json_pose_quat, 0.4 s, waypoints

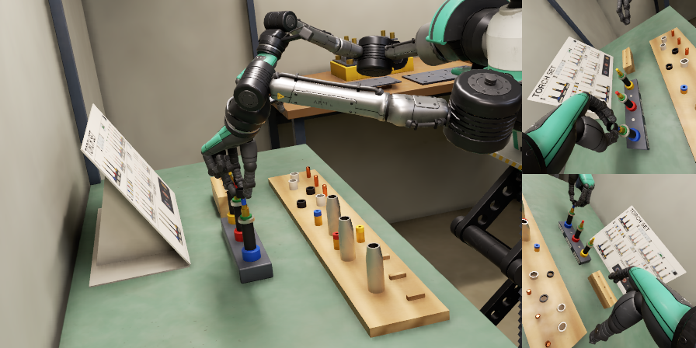R 529 -288 183, -1 0 -100, 86 51 0, 96, tips 16 -12 123, 24 106 124, 6 106 125, -10 40 66, -21 39 59. L 650 92 150, 0 0 -100, -42 91 0, 14, tips 16 -31 124, 24 -59 125, 7 -60 125, -10 -43 56, -22 -42 51. Base. Camera 774 1107 519, -15 -93 -32, -97 20 -12
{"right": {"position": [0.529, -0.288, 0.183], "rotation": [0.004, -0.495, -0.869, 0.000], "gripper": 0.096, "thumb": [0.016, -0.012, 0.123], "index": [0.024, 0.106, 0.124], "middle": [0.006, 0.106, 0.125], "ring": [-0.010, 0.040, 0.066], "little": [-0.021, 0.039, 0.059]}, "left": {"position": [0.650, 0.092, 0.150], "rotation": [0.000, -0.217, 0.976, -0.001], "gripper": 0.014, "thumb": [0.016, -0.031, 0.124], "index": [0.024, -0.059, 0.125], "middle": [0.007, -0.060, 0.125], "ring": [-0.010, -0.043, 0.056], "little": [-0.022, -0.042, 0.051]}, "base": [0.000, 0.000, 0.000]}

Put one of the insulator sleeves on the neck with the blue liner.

{"right": {"thumb": [0.015, -0.013, 0.123], "index": [0.024, 0.105, 0.124], "ring": [-0.010, 0.041, 0.065]}, "left": {"position": [0.649, 0.092, 0.143], "rotation": [-0.014, -0.217, 0.976, -0.009], "gripper": 0.000, "thumb": [0.017, -0.039, 0.122], "index": [0.023, -0.054, 0.124], "middle": [0.006, -0.056, 0.123], "ring": [-0.011, -0.042, 0.056]}}
